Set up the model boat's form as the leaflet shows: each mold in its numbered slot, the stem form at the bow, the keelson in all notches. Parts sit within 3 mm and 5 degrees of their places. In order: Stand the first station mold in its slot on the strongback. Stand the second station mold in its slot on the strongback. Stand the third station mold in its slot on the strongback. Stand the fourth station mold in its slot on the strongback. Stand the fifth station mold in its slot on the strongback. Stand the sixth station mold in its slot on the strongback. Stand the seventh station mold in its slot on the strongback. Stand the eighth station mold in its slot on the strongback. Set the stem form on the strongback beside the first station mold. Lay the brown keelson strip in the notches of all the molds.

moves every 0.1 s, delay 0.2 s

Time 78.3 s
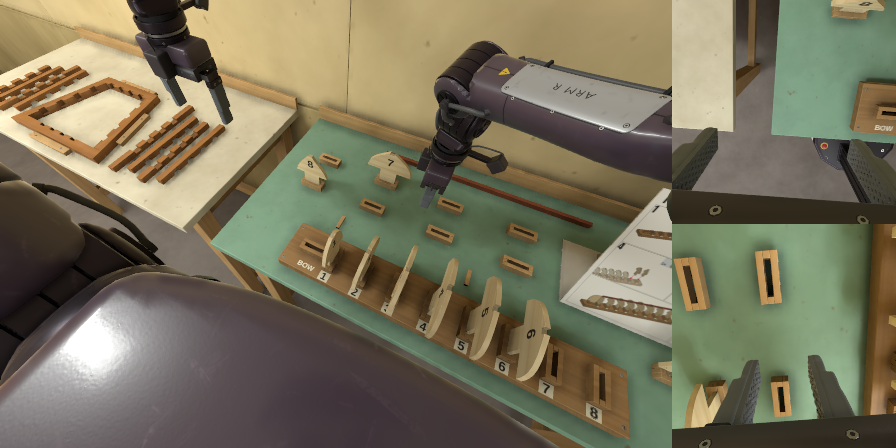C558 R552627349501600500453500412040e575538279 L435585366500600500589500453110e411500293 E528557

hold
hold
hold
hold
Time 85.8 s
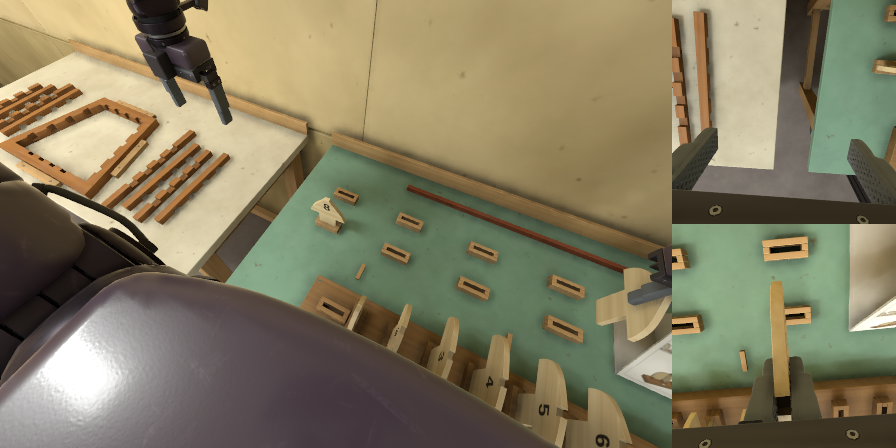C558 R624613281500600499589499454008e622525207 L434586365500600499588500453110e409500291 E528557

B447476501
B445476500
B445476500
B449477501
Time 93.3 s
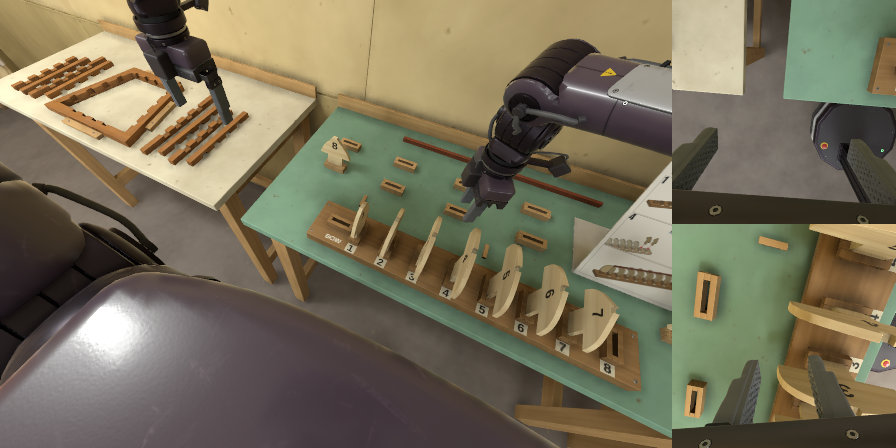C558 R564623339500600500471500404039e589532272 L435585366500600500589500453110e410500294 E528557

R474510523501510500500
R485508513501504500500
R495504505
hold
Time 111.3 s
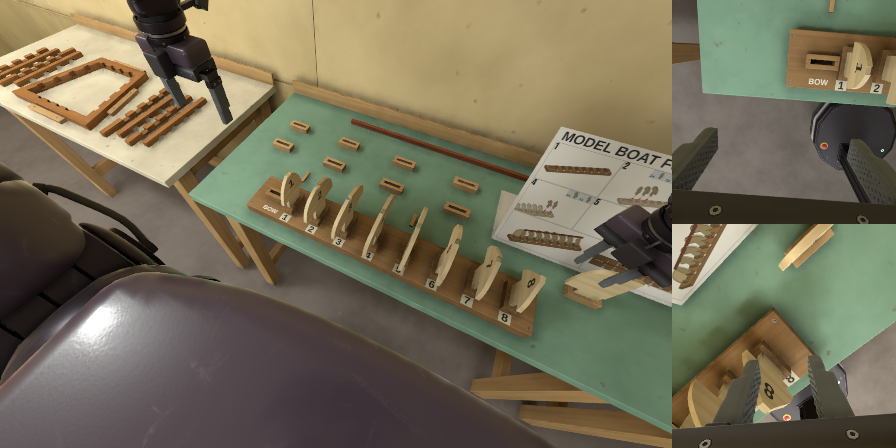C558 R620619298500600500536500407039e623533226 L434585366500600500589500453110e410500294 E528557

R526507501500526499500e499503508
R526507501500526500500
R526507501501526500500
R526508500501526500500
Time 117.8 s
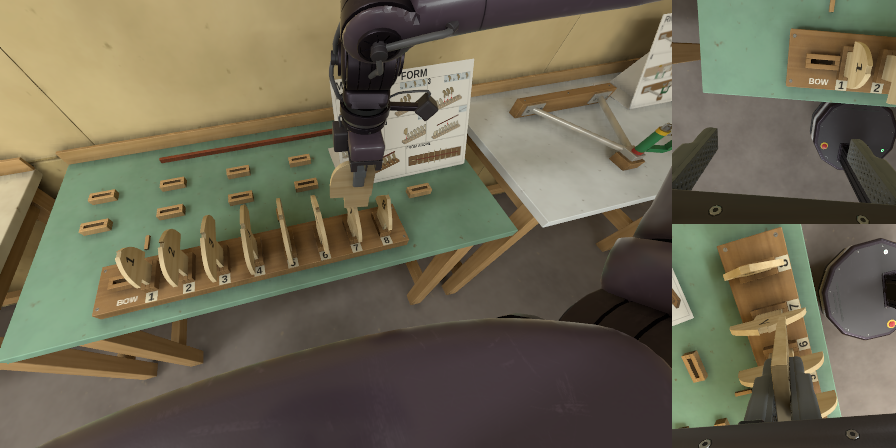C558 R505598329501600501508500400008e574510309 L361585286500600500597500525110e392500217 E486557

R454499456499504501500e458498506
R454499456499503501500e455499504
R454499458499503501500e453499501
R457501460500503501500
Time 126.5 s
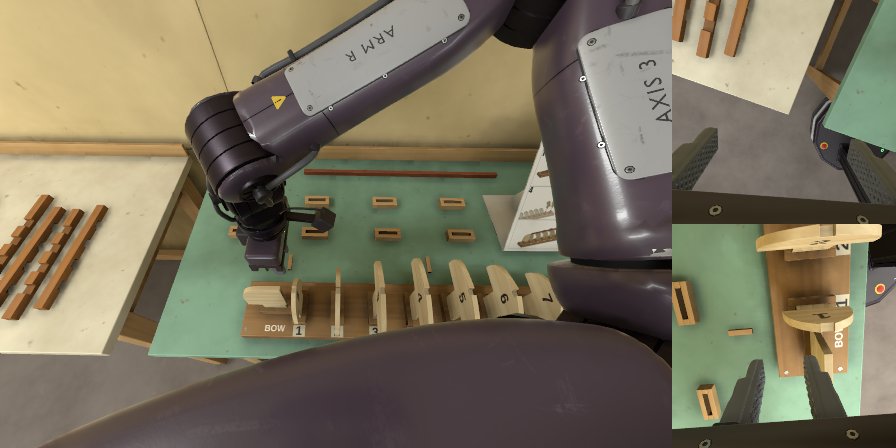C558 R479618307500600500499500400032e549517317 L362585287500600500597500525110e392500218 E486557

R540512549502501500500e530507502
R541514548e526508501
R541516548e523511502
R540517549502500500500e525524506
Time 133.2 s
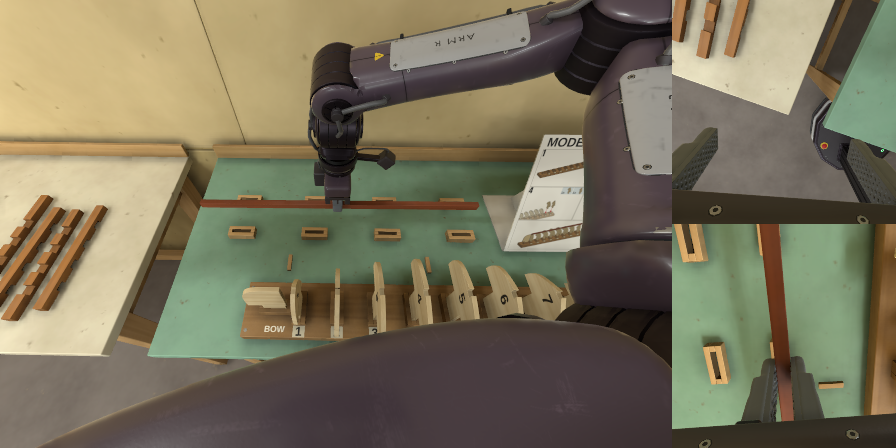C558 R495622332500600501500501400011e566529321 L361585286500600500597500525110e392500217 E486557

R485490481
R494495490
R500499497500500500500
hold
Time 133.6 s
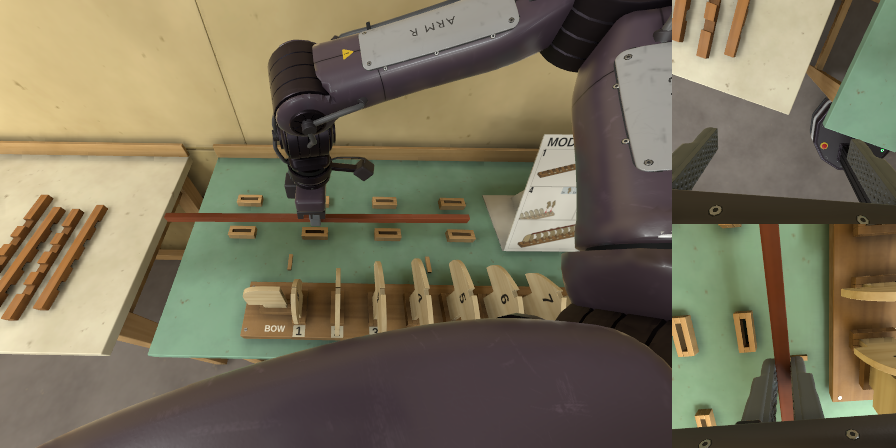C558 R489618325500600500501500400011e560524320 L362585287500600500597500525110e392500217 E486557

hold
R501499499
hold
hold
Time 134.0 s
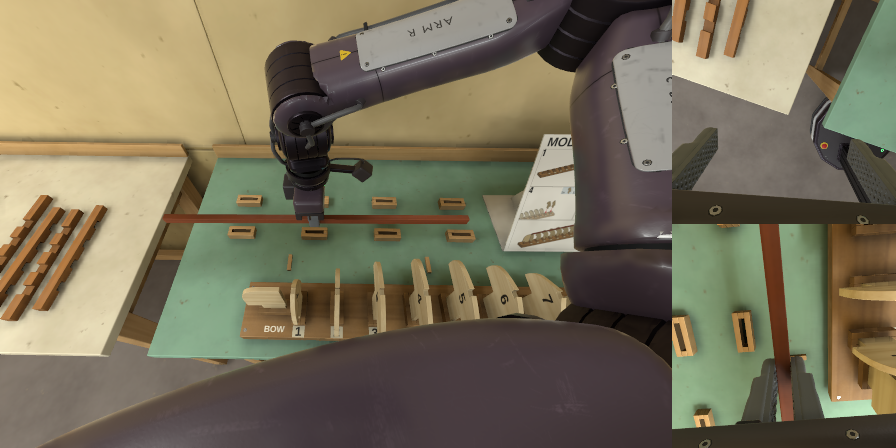C558 R489618325500600500501500400011e559524320 L361585286500600500597500525110e392500217 E486557

R501499500
hold
R502499500
hold
hold
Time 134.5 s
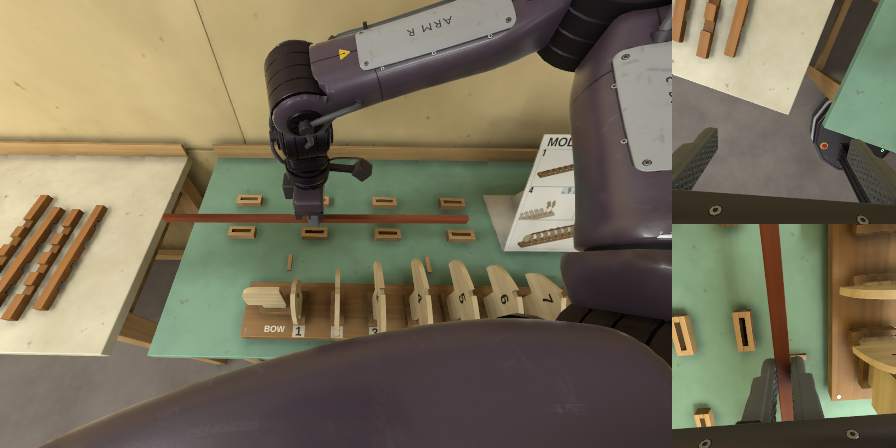C558 R489618325500600500501500400011e559524320 L361585286500600500597500525110e392500217 E486557

R501499499 B498498500
B492492500
B484484500
B476476499
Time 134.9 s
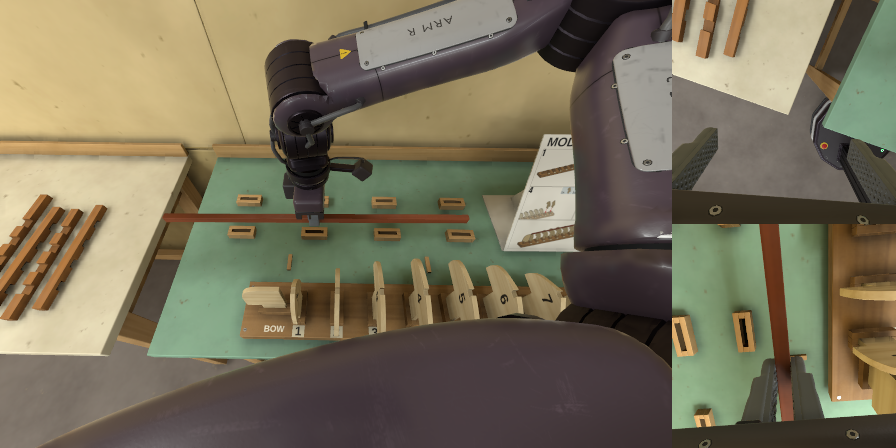C558 R490618325501600500501500400011e561524319 L362586286501600500597499525110e393500216 E486557

B469469498
B463463498
B458459499
B456457499
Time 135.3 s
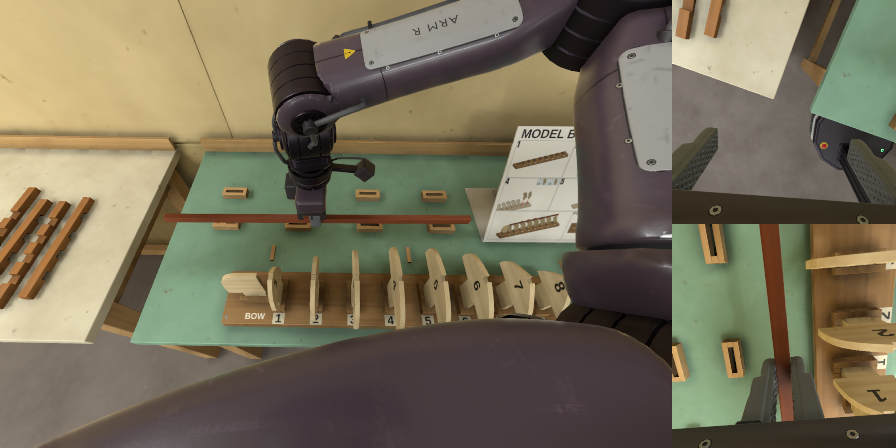C558 R490618325500600500500500400011e558524321 L362585286500600500597500525110e390500218 E486557

B455456499
B456457498
B458459498
B463463499
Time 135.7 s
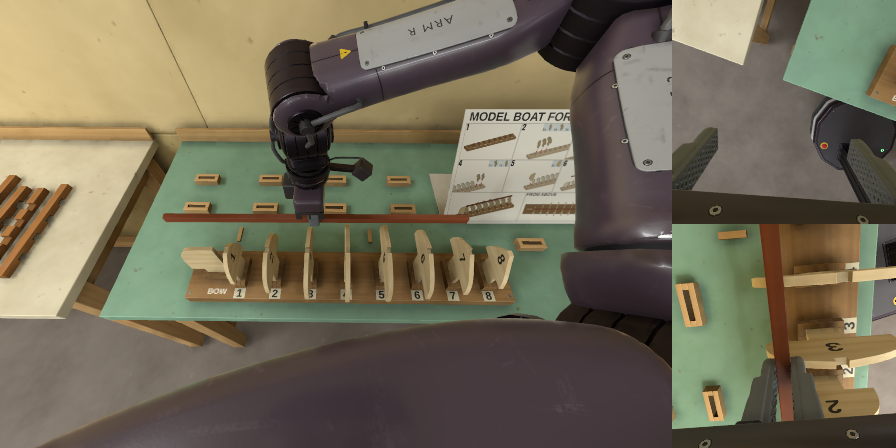C558 R489618325500600500501500400011e556524322 L361585286500600500597500525110e389500219 E486557

B468468499
B474475499
B482482499
B490490500
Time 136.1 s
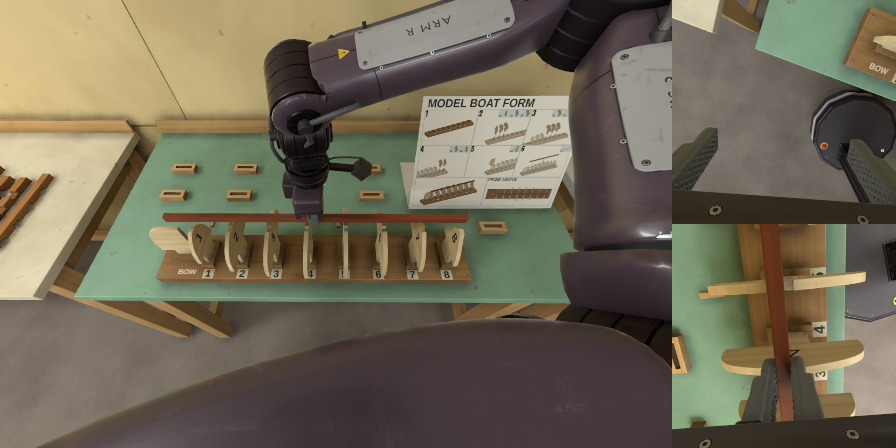C558 R488618326500600500501500400011e556524321 L361585287500600500597500526110e389500219 E486557

hold
hold
hold
hold
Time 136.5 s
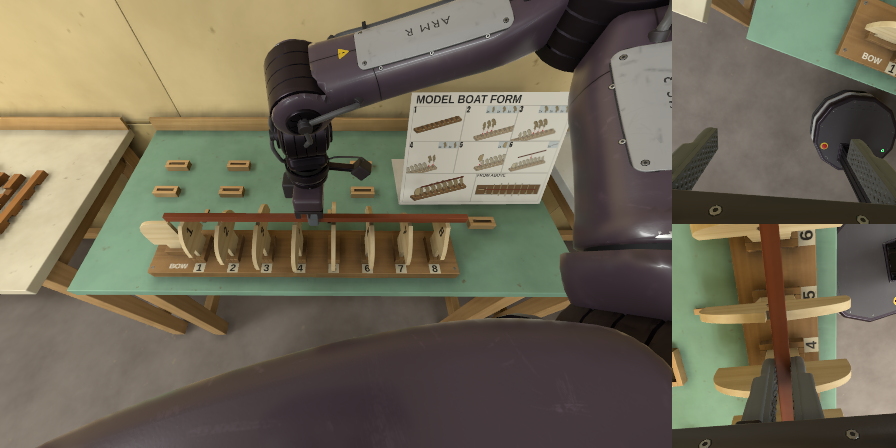C558 R489618326500600500501500400011e558524320 L361585287500600500597500526110e392500218 E486557

hold
hold
hold
hold
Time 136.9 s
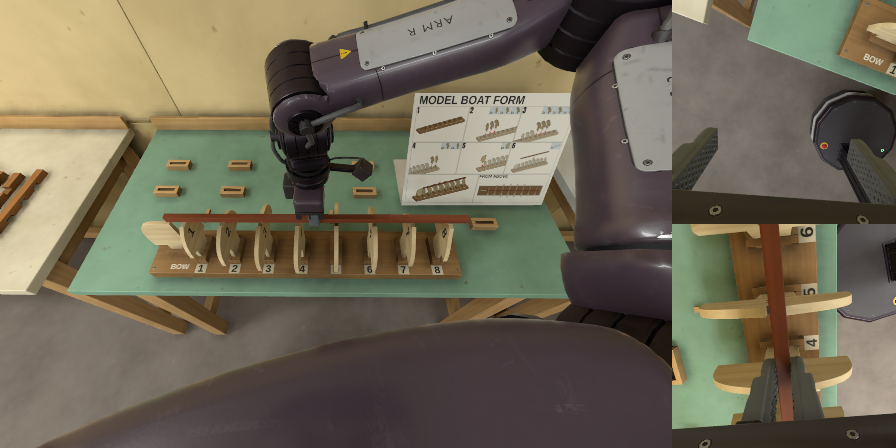C558 R489618325500600500501500400011e559524320 L362585286500600500597500525110e392500217 E486557

hold
hold
R501500499
R501501501
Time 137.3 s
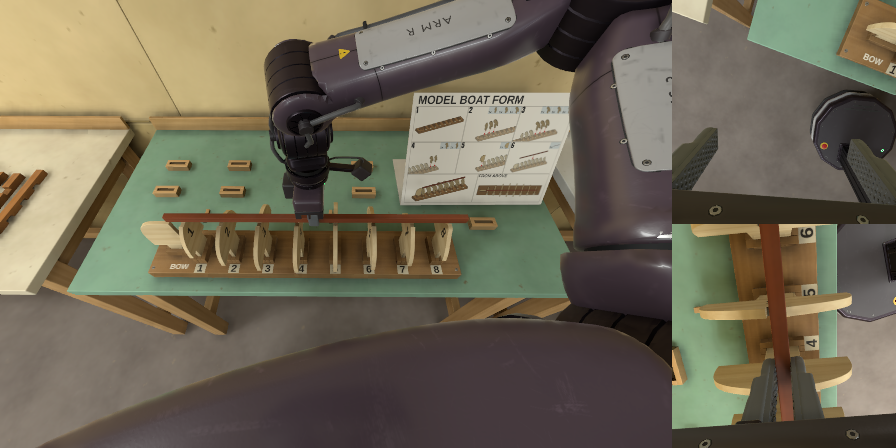C558 R489618325500600500501500400011e559524320 L361585286500600500597500525110e392500217 E486557

R501503502
R501504502
R501504501
R500505500
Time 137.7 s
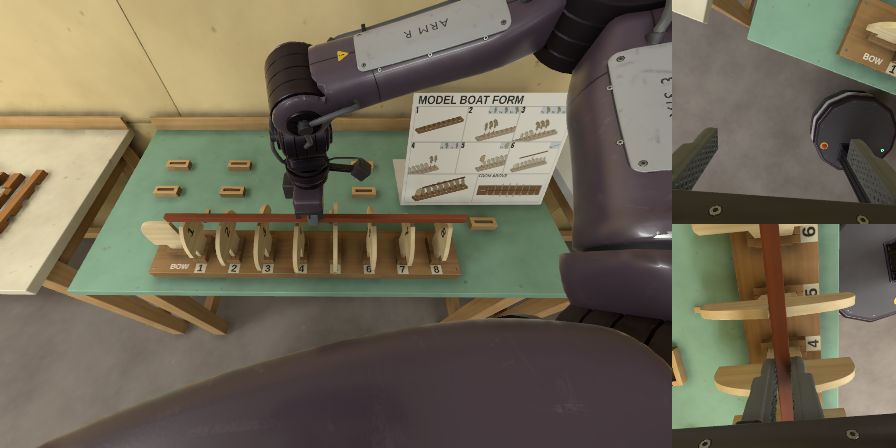C558 R489620326500600500501500400011e558525320 L361585286500600500597500525110e392500217 E486557

R501505500
R501504500
R501503499
R502503499
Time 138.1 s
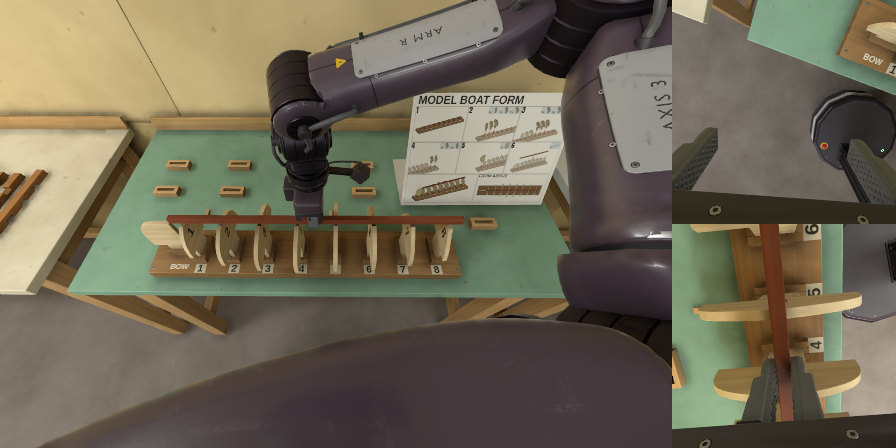C558 R489622327500600500500500400011e558526321 L362585286500600500597500525110e392500217 E486557

R502504499
R501504499
R501504499
R502504499
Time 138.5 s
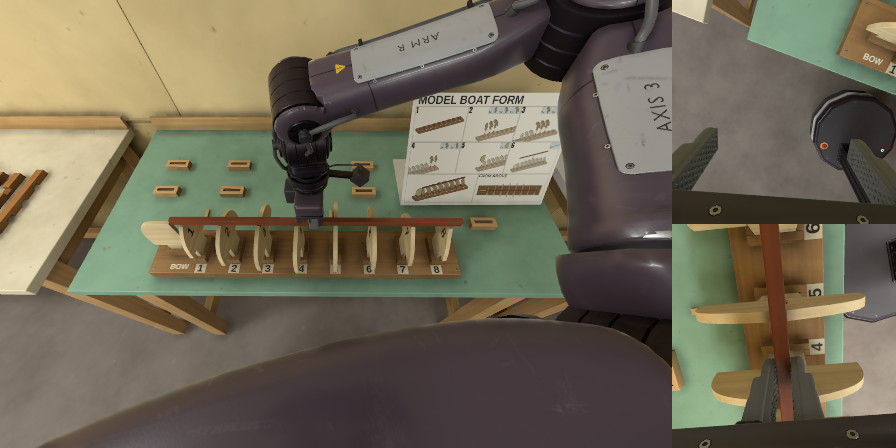C558 R488624327500600500501500400011e558527321 L361585286500600500597500525110e392500217 E486557

R502504499
R501502499
hold
hold
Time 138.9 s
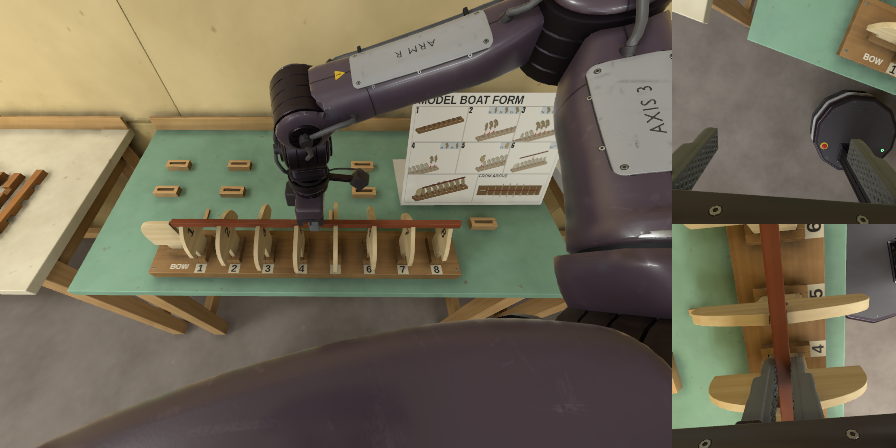C558 R488626327500600500501500400011e557528322 L361585286500600500597500525110e392500217 E486557

R501501499500500500529
R501500499
hold
R502500499
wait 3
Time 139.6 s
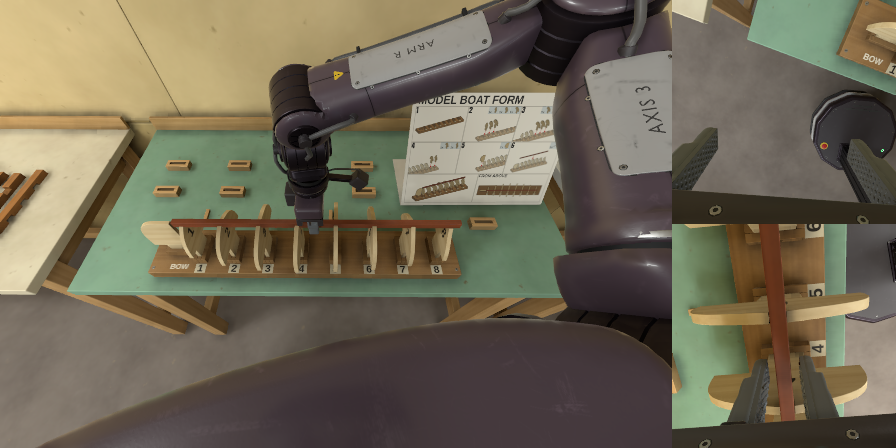C558 R489626327500600500501500400039e557528321 L361585286500600500597500525110e392500217 E486557

hold
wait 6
R502486499
R502471499
R502460498e503473489
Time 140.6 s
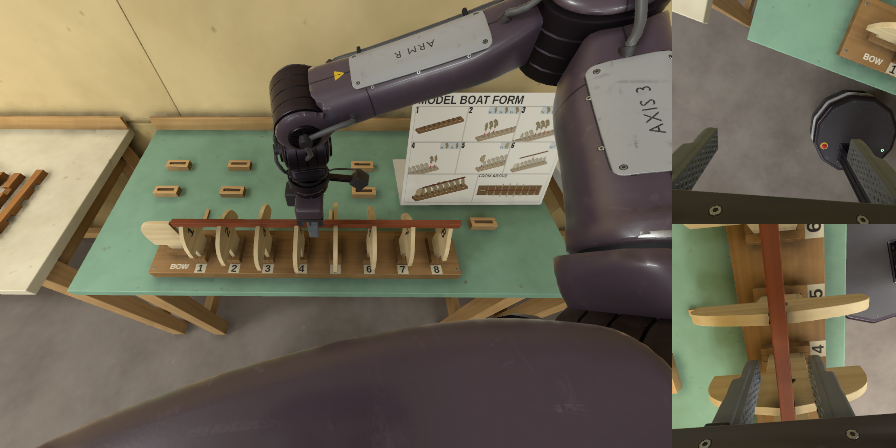C558 R489623326500600500501500400040e558527321 L362585286500600500597500525110e392500217 E486557

R502455495e503465484
R503453491e504465481
R504456488e505468480
R504465490e504477484
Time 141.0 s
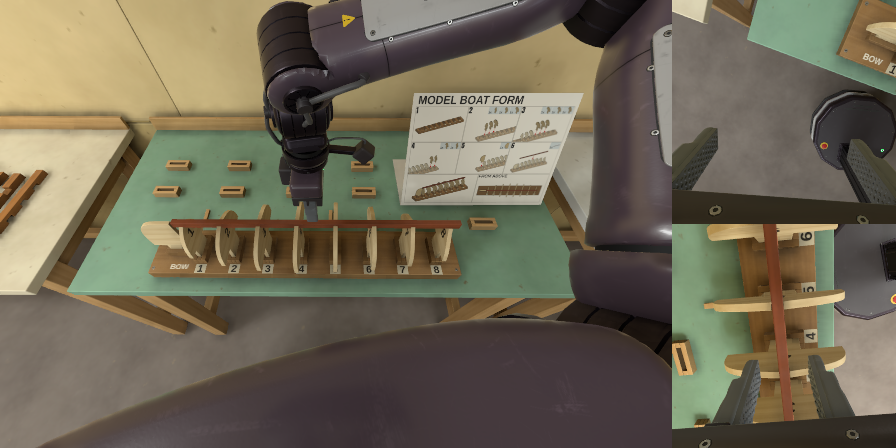C558 R489602324500600500501500400040e561514314 L361585286500600500597500525110e392500217 E486557

R503476493e502484488
R502488497e499491493
hold
hold
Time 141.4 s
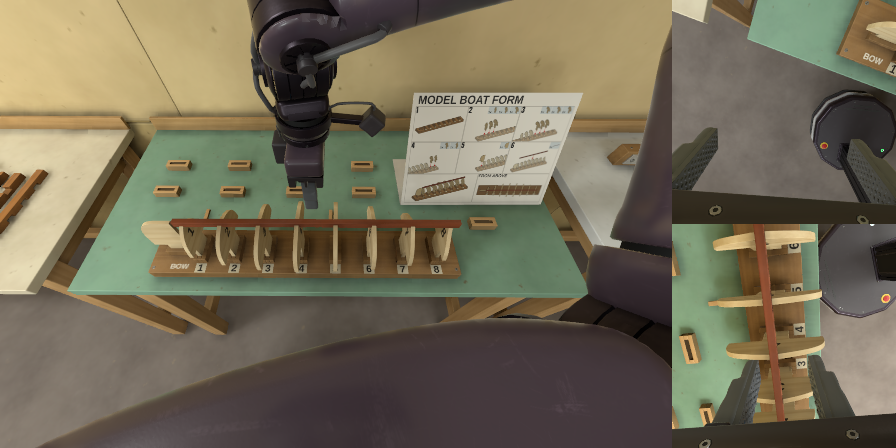C558 R490593322500600500500500400040e562505309 L361585287500600500597500526110e392500218 E486557

hold
hold
hold
hold
hold
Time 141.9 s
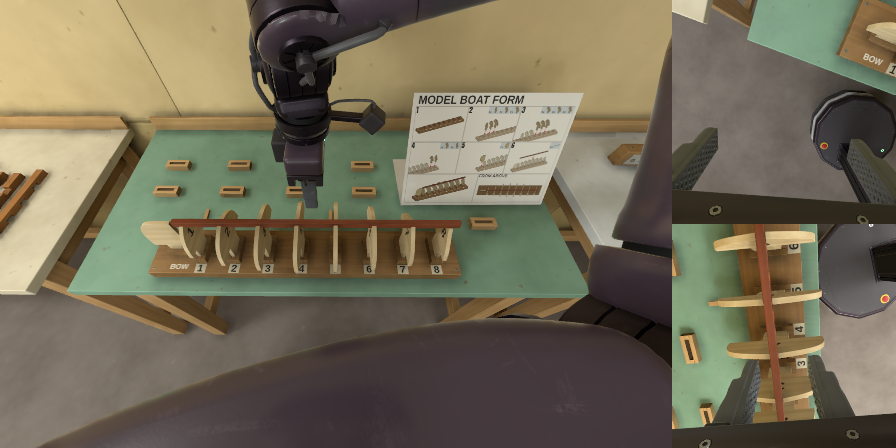C558 R490593322500600500501500400040e562505308 L361585286500600500597500525110e392500217 E486557

hold
hold
hold
hold
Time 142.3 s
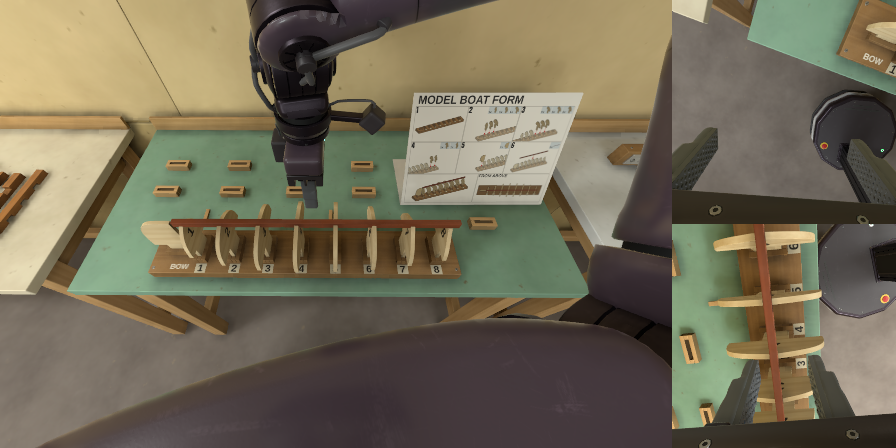C558 R490593322500600500501500400040e562505309 L361585287500600500597500525110e392500217 E486557

hold
hold
hold
hold
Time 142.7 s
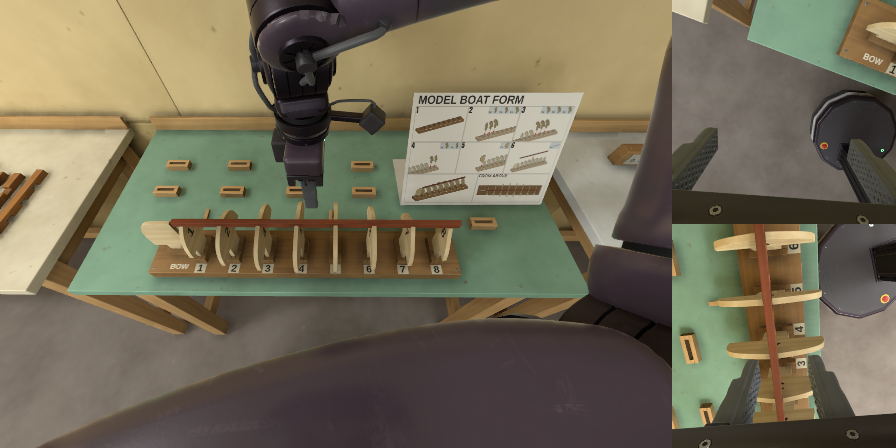C558 R490593322500600500501500400040e562505309 L361585286500600500597500525110e392500217 E486557

done
